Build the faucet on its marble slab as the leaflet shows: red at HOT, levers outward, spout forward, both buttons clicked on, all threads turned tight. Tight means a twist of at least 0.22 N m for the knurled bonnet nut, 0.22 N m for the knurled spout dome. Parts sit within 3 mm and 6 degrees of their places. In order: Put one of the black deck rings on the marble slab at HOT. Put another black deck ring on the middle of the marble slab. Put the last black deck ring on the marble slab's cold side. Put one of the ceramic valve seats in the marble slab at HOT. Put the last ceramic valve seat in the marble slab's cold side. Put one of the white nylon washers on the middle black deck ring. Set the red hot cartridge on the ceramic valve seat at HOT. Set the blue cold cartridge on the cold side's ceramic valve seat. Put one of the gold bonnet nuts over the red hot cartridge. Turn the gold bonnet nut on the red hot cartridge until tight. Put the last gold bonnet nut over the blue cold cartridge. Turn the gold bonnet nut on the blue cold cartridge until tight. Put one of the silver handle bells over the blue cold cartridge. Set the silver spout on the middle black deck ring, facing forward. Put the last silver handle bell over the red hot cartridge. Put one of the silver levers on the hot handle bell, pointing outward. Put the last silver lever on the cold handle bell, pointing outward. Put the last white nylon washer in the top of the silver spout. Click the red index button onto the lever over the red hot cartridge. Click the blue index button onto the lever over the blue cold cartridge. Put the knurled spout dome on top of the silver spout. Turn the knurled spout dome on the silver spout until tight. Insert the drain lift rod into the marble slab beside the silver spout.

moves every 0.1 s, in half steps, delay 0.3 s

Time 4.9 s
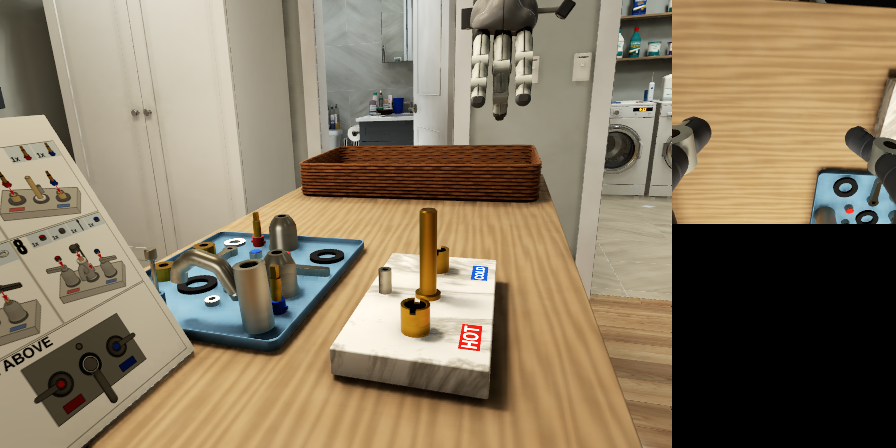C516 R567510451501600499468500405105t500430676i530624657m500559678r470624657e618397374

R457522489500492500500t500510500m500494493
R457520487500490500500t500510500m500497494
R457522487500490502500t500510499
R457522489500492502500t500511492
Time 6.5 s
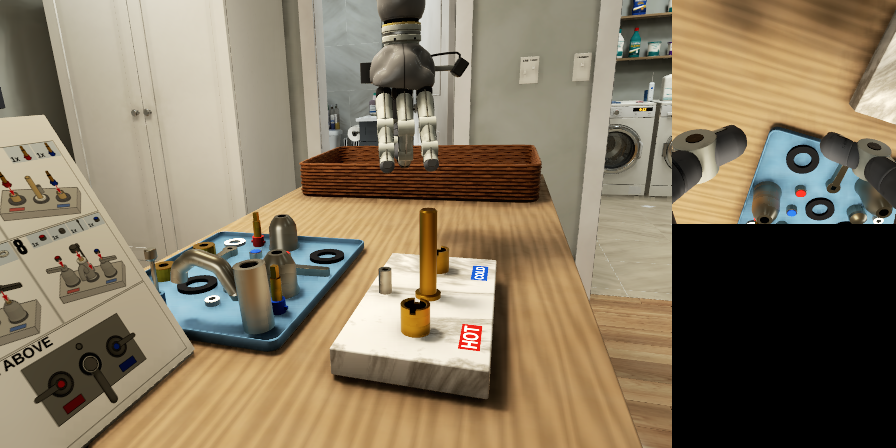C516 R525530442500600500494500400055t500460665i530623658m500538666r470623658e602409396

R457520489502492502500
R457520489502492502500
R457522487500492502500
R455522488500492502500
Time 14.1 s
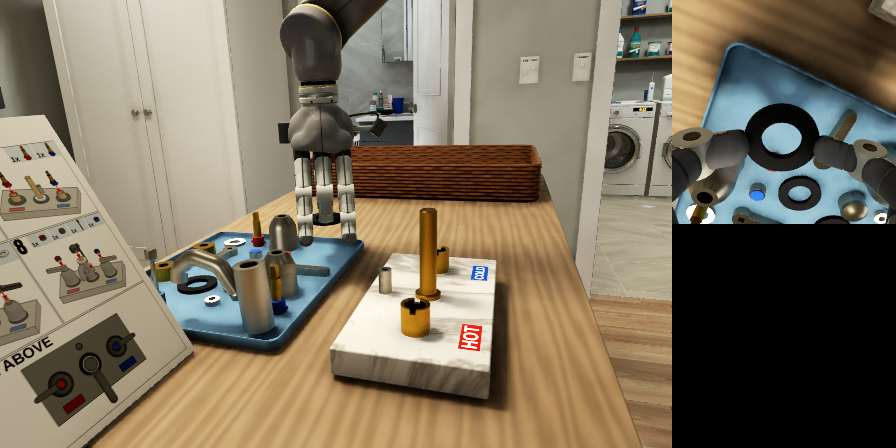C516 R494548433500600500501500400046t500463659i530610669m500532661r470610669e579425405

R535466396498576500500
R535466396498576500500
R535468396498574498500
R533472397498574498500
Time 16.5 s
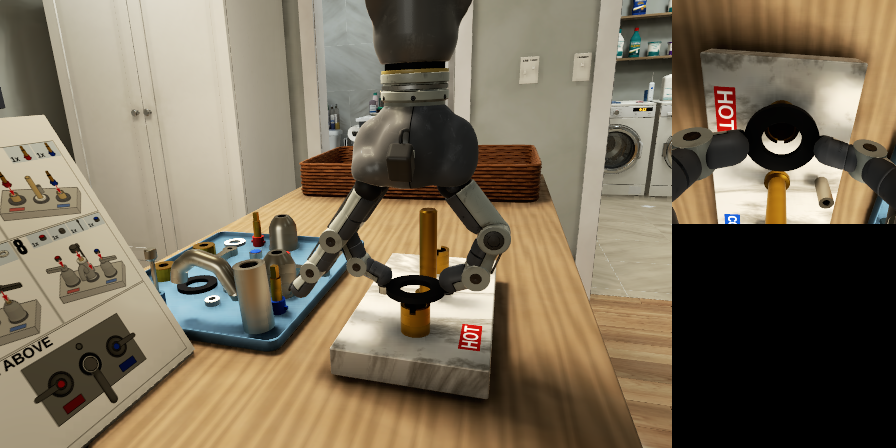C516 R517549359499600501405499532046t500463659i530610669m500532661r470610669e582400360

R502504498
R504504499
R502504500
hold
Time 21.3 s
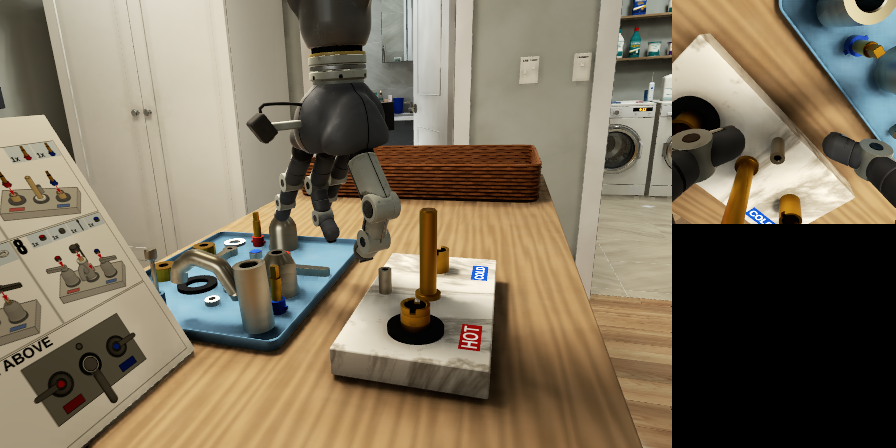C516 R500542380501600501461500592057t500459664i530625657m500539667r470624657e575404364

R448502564500572502500
R448506564502572502500
R450510564502570502500
R450514564500570502500
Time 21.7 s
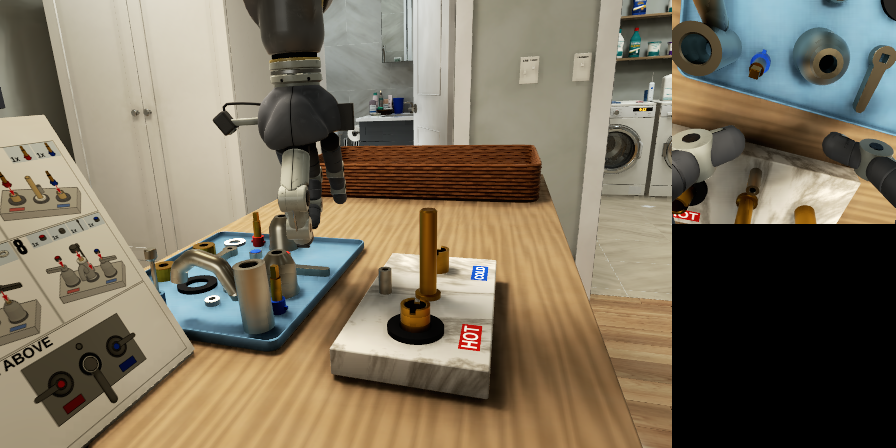C516 R488543395501600500517500598057t500459664i530625657m500539667r470624657e566410368

R450518564500572502500
R450524564500572502500
R452528559502568502500
R459536554502560502500e441594533
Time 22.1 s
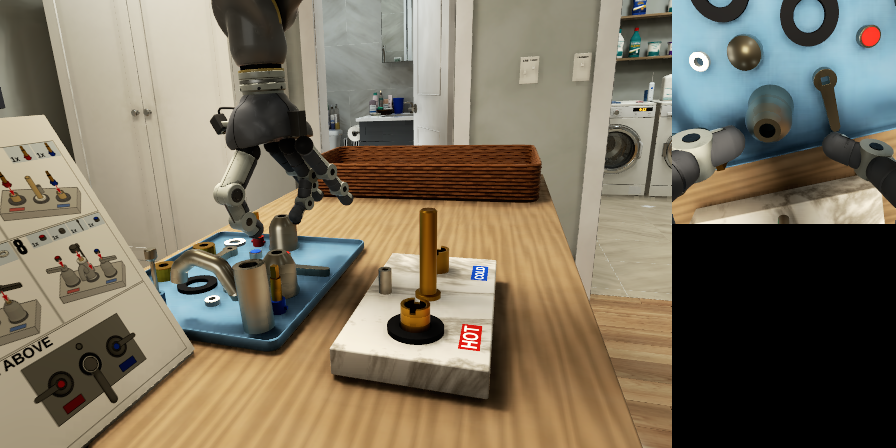C516 R476545410501600499568500574057t500459664i530625657m500539667r470624657e556420371

R467546544503550504500
R483550529503532504500
R492546512500514502500
R498526502
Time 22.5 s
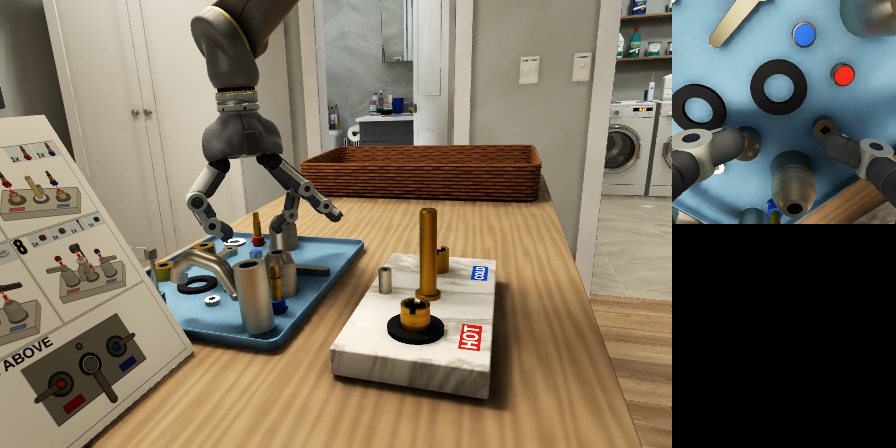C516 R464553424501600499596499527057t500459664i530625657m500539667r470624657e543437377

R504510499
hold
hold
R504514497502500502500
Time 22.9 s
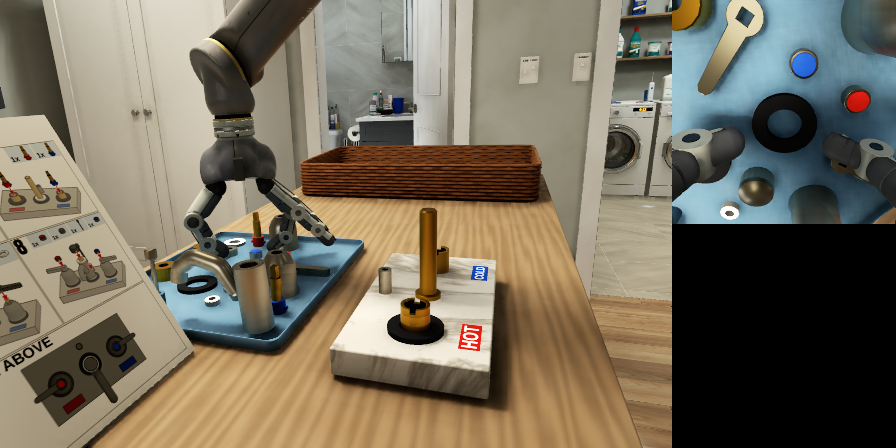C516 R463560426501600499598500521057t500459664i530625657m500539667r470624657e540443378

R504526497
R504526497
R504520499
R506512499
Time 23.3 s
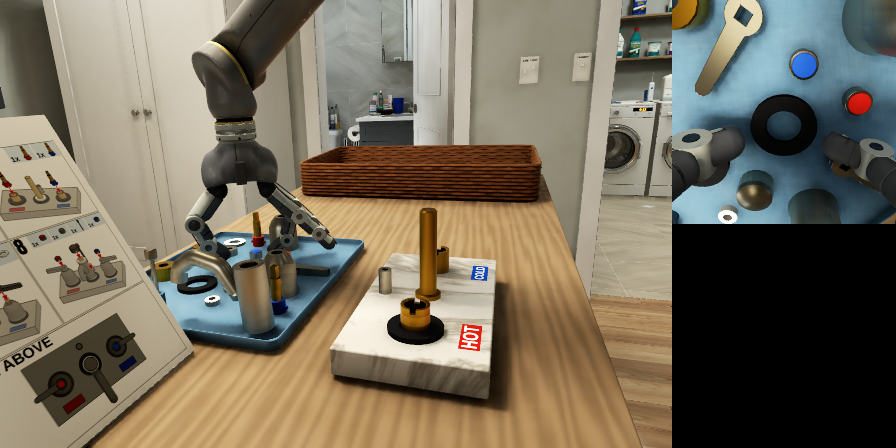C516 R463562426500600500598500521057t500459664i530625657m500539667r470624657e540443378

hold
hold
R502504500t500505494m500494493
R502506500t500506493
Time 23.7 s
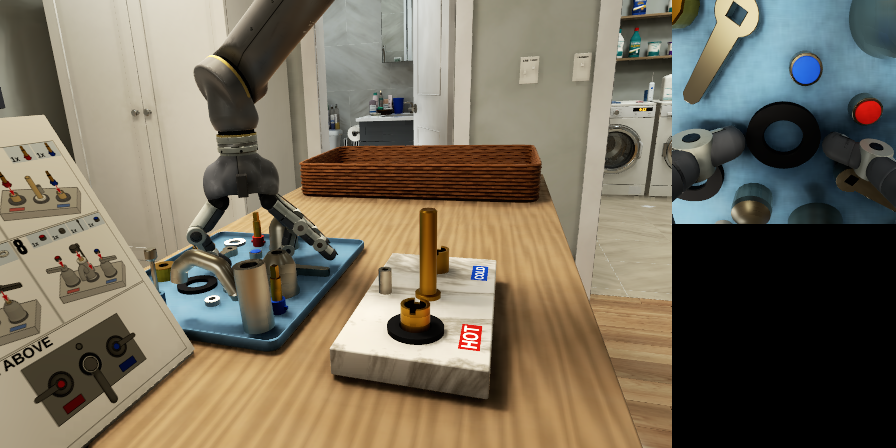C516 R463565426500600500598500521057t500459664i530625657m500539667r470624657e539444378

R504506497m500495495
R504504497m500496499
Rm500495500
Rt500498505i500499501m500497499
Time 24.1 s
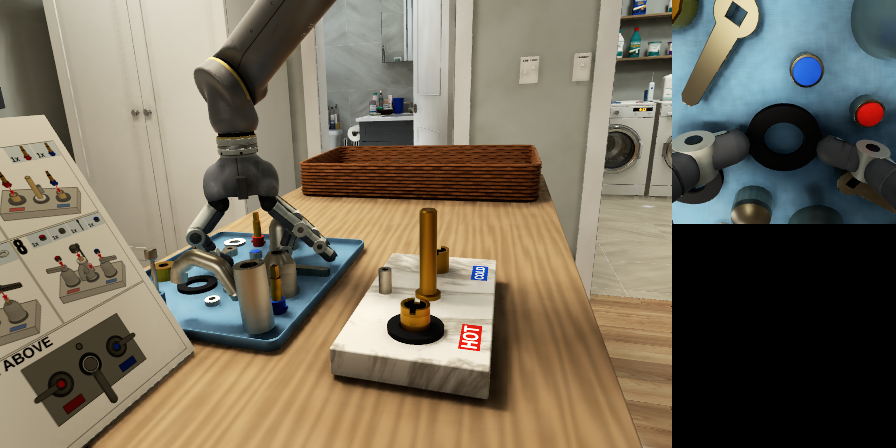C516 R463566426500600500598500521046t500464658i530625657m500534660r470624657e539445378

R504502499t500500505i500494505m500494498r500496504
Rt500502504i500493506m500495498r500493506
Ri500492506r500493506
Ri500492506r500492506
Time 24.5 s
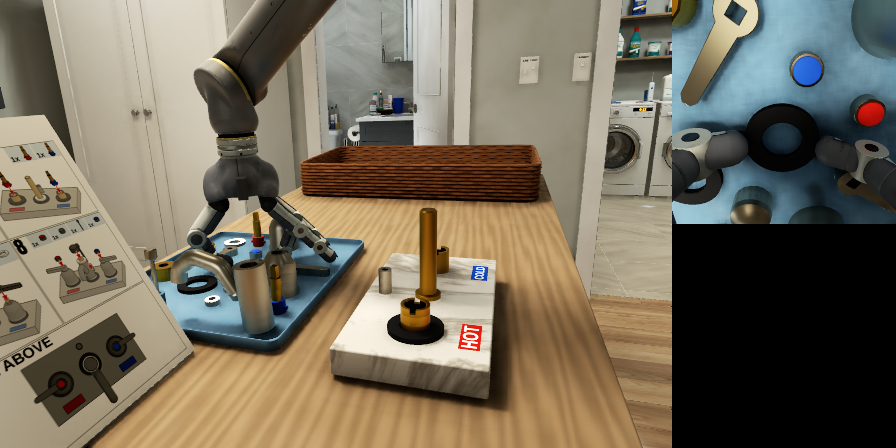C516 R463566426500600500598500521048t500462660i530624657m500533661r470624657e539445378

R504504499i500492506r500492506
R504502499t500502500i500492505r500492506
R504498499i500492505r500493505
R504492497i500492505m500496499
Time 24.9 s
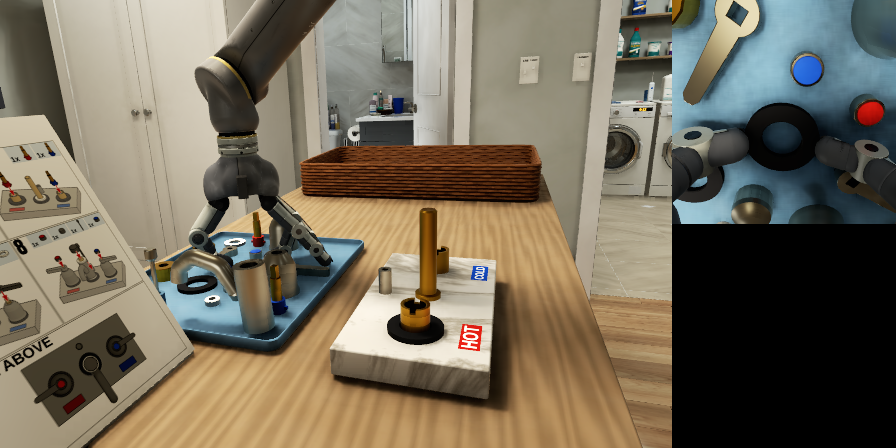C516 R463566426499600500598501521047t500462662i530613666m500533660r470614666e539445378

R504484497t500504496i500492505m500495499r500498501
R504476499
R504470499i500496502r500499500
R504468497r500497502
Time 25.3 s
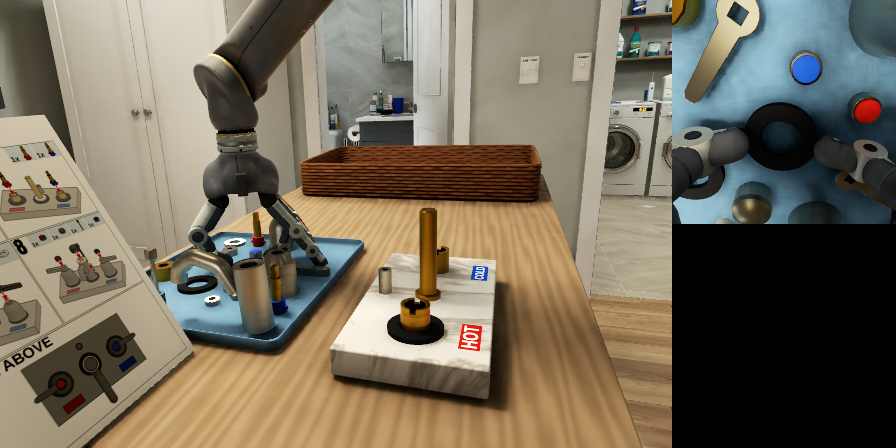C516 R463564426500600500598500521047t500462662i530605671m500532660r470608670e539444378

R504480497r500496502
R504494499
hold
Rr500497501
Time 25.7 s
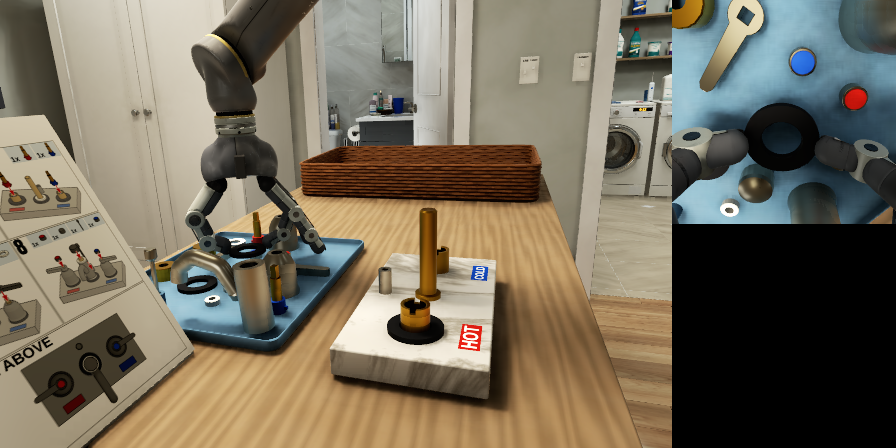C516 R463558426500600500598500521047t500462660i530600674m500533661r470606671e541441377

R506496497
R512476490
R525456481500498500500
R545448468
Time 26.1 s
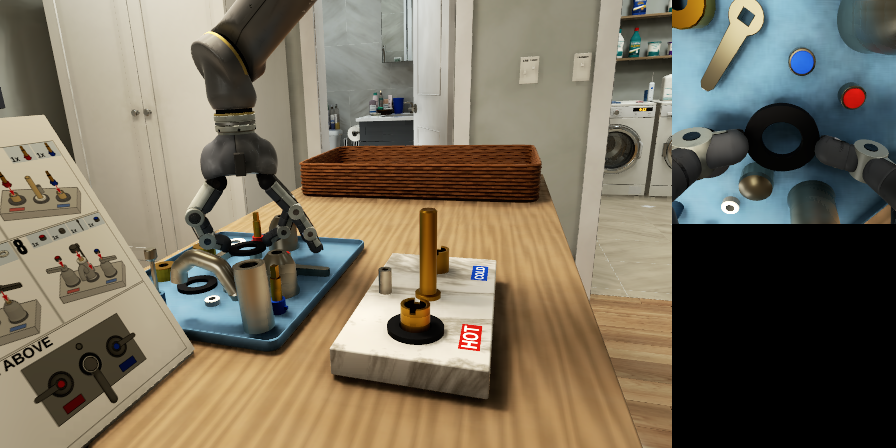C516 R463558426500600500598500521047t500462660i530600674m500533661r470602673e541441377

R565450452500496500500
R581452439500494500500
R593452431500494500500e554436470
R599454428500496500500e560440469
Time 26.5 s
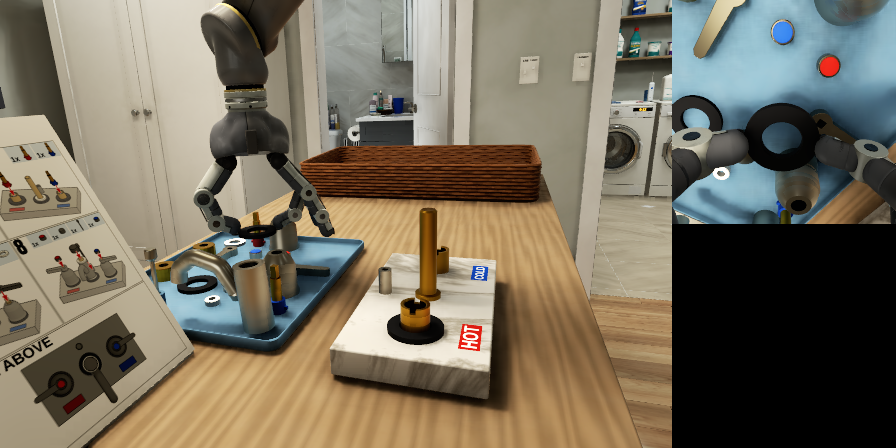C516 R470549420499600500598501522047t500462660i530600674m500533661r470601673e546431373

R601454425500496498500e559446465
R599456426500494498500
R599458426500494498500
R597464428500494498500
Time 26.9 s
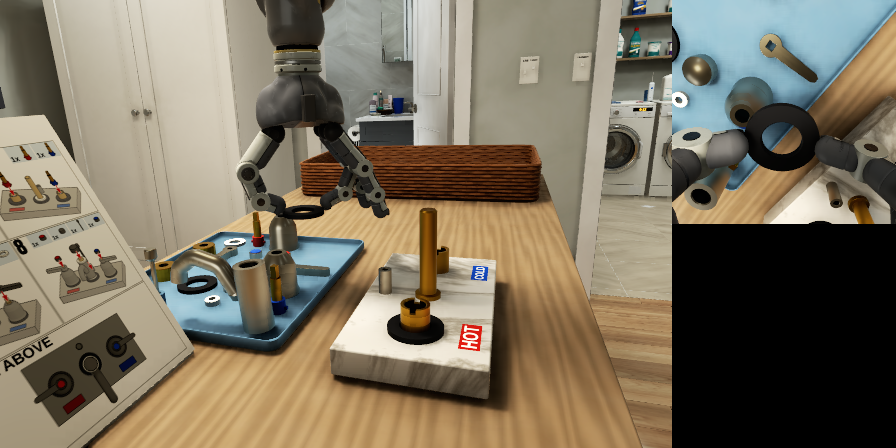C516 R490538405498600501597502526047t500462660i530600674m500533661r470601673e563411364

R591472431500494498500
R579484439497496496500
R567496452497496496500
R548508463500496498500
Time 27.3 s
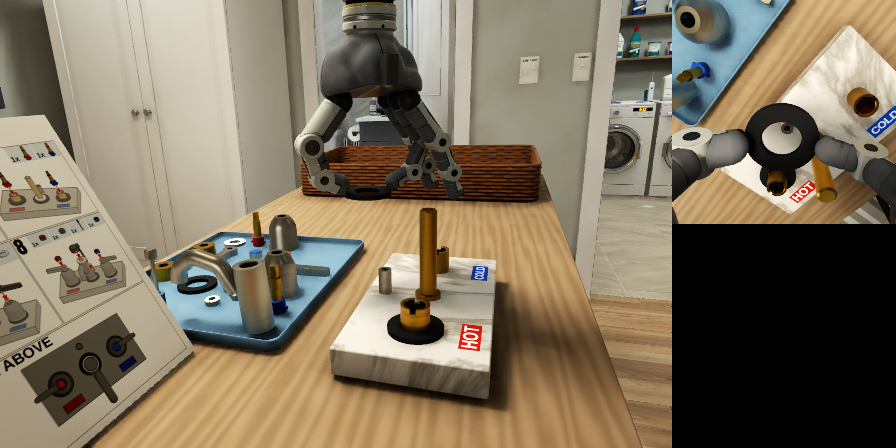C516 R514529387497600501595503531047t500462660i530600674m500533661r470601673e589396351

R532512474
R516508487
hold
R504502499
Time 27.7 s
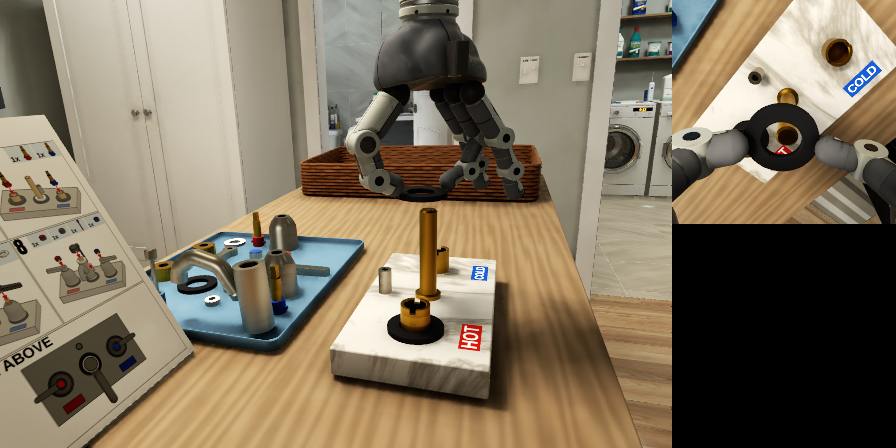C516 R524529379497600501594502533047t500462660i530600674m500533661r470601673e598393348

hold
hold
hold
R502510498
R502518498
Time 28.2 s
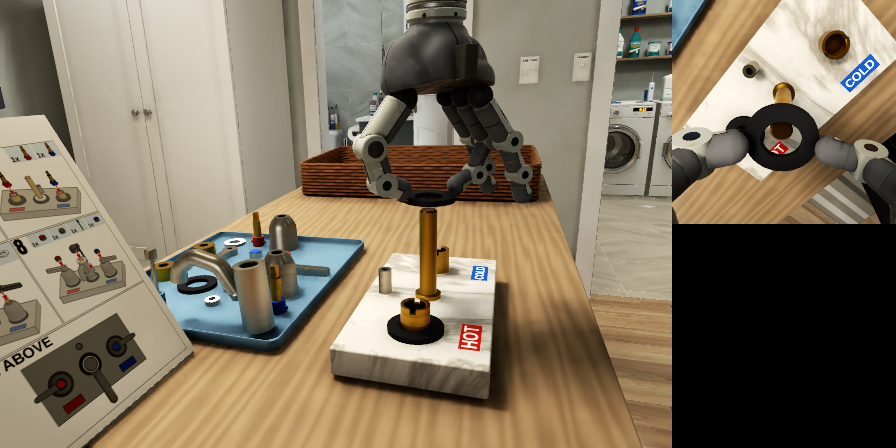C516 R525530379498600500594502533047t500462660i530600674m500533661r470601673e599393348

R502524498
R502528498
R504536497
R502540500
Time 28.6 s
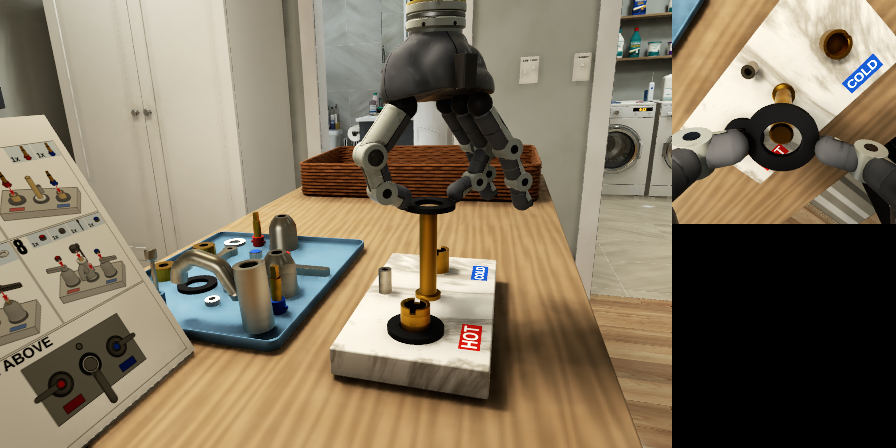C516 R525532378498600500594502533047t500462660i530600674m500533661r470601673e597393348

R502544500
R502546500
R504546499
R504544499
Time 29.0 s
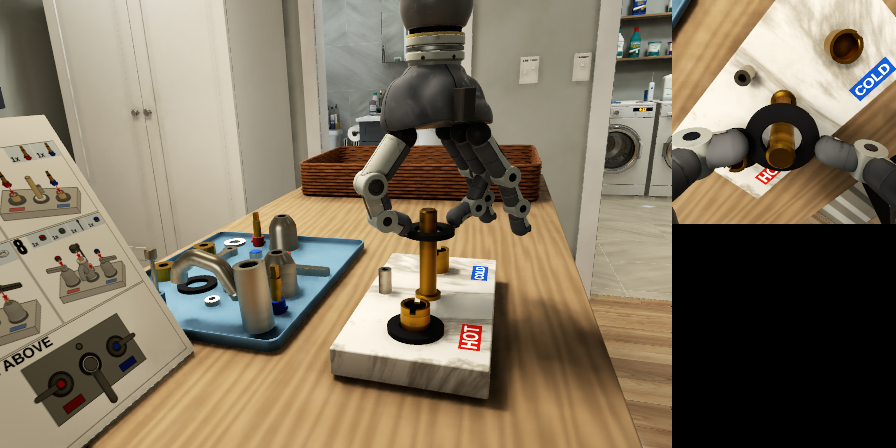C516 R525540378498600500594501533047t500462660i530600674m500533661r470601673e591395350

R504538499
R502532498
R502528498
R502522500
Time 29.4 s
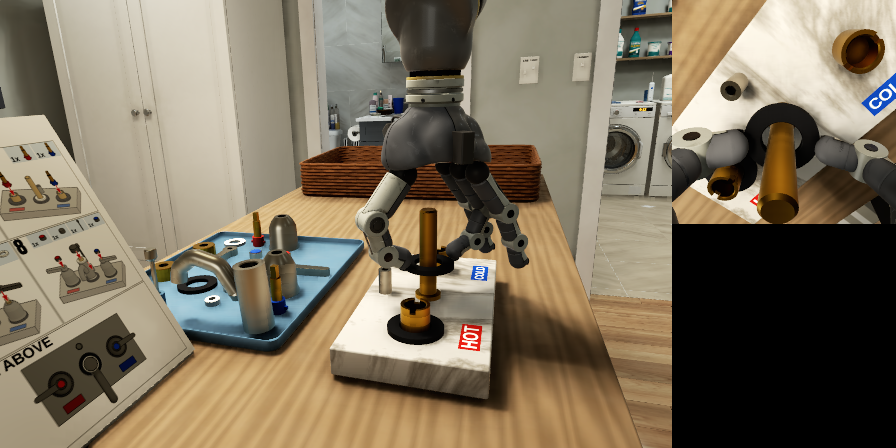C516 R525551378498600500594501533047t500462660i530600674m500533661r470601673e580399353

R502516500
R502512500
R504508497
R502506498
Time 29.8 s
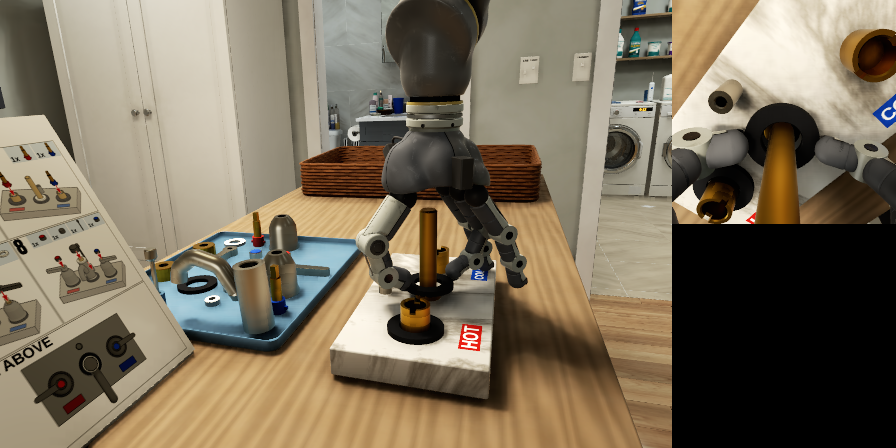C516 R525556378498600500594501533047t500462660i530600674m500533661r470601673e577401354

hold
R504506499
R504506499
R504508499
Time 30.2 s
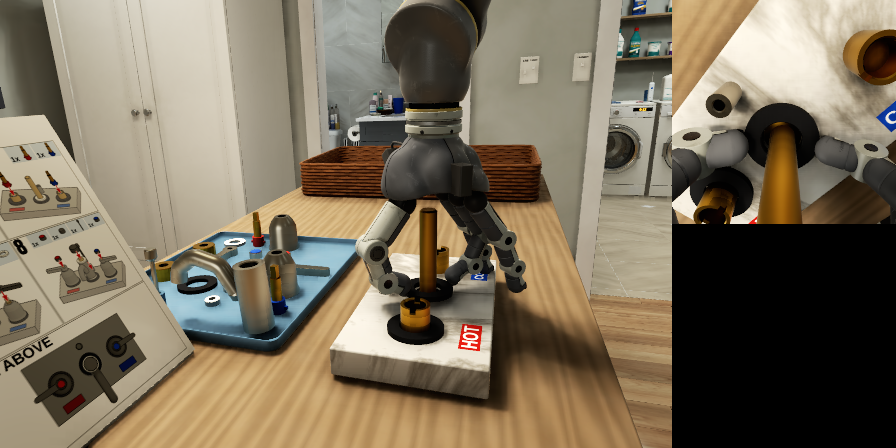C516 R525557378499600501594501533047t500462660i530601673m500533661r470601673e575402354

hold
R506508499
hold
hold
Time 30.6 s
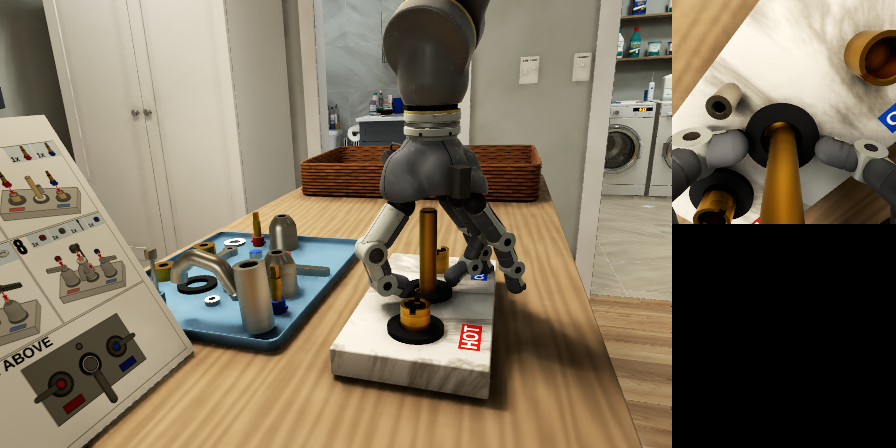C516 R525558378499600502594500533047t500462660i530602673m500533661r470601673e574402354

hold
R504504499t500502499i500499500m500497499
Rt500499500i500500501m500499500
R504502499t500499502i500500501m500502500
R506498499t500497505i500499500m500503501
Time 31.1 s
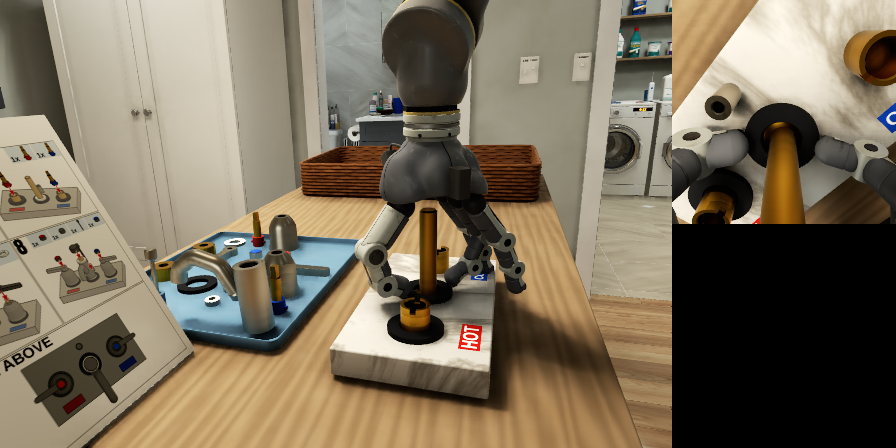C516 R525558378500600502594499533047t500462660i530602673m500533661r470601673e574402353

R506492499t500496506i500501499m500505503
R504480499t500499502i500501499
R504468499i500504498m500504505r500504498
R504458499t500501499i500513492m500502503r500513492
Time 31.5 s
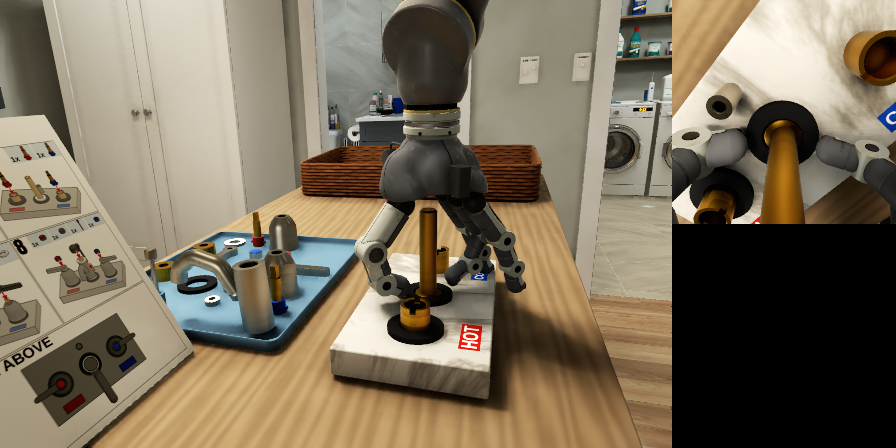C516 R525557378499600501594500533052t500460663i530601673m500535662r470601673e575402354

R502446498i500516490r500518489
R500438498i500515489r500516489
R502432498i500510492r500511492
R502428500
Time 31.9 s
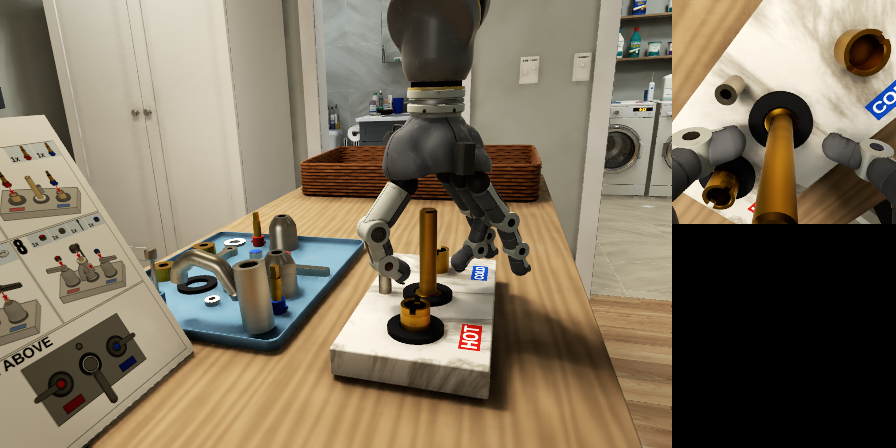C516 R526551378498600501594502533057t500459665i530607670m500539666r470605671e581399352

R502434500r500505496
R502446500i500505496r500505496
R502470500i500505496r500503497
Ri500503497
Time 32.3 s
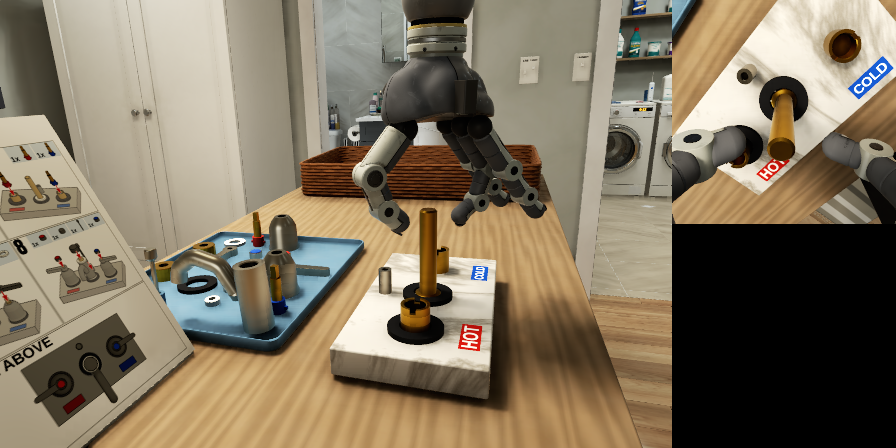C516 R525535378498600501594502533056t500459664i530620661m500539666r470621661e594394348

R502502498r500502498
Ri500501499
Ri500503497
hold
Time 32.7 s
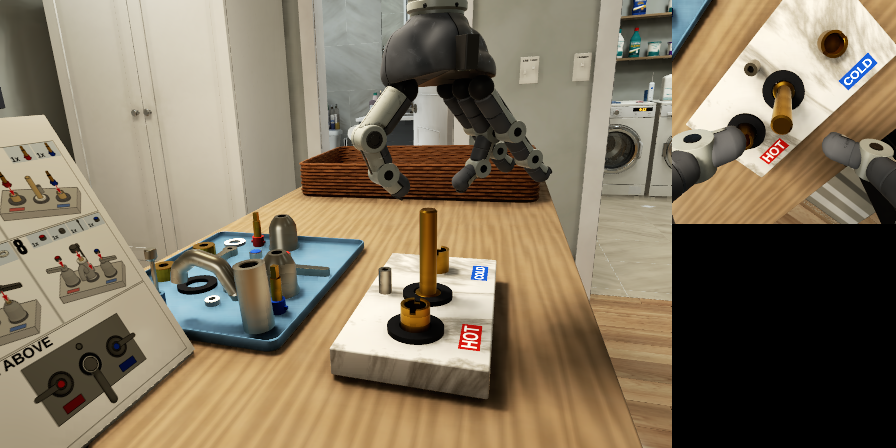C516 R525528378498600501594502533056t500460664i530623658m500539666r470622659e600393347

R489500504500496500500t500499501
R464498514500492498500
R437498525500488498500
R417502535500482498500e399534536
